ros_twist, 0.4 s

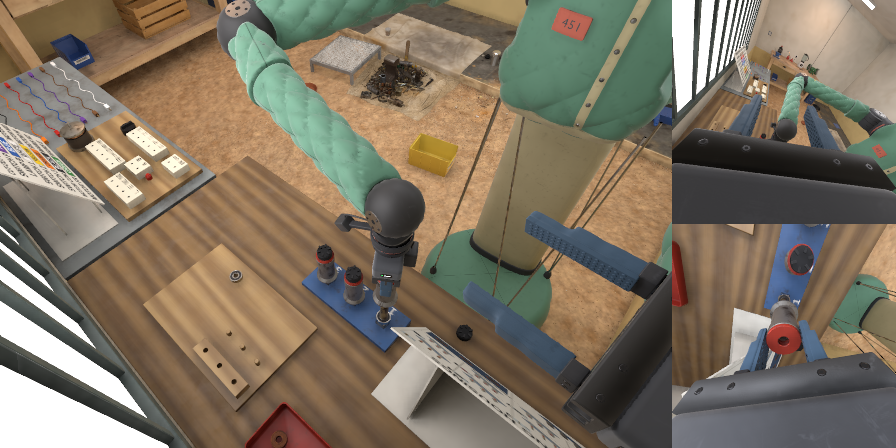R 687 -90 213, 0 0 -100, -89 -45 0, 41. L 839 93 637, -18 -98 -10, -95 15 26, 60. Base. Camera 1029 100 888, -45 -41 -79, -62 78 -5

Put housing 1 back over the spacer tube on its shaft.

right_twist: {linear: {x: 0.001, y: -0.002, z: -0.128}, angular: {x: 0.00, y: 0.00, z: 0.00}}
right_gripper: {position: 0.031}
left_twist: {linear: {x: 0.000, y: 0.000, z: 0.000}, angular: {x: 0.00, y: 0.00, z: 0.00}}
left_gripper: {position: 0.060}
cmd_vel: {linear: {x: 0.000, y: 0.000}, angular: {z: 0.000}}
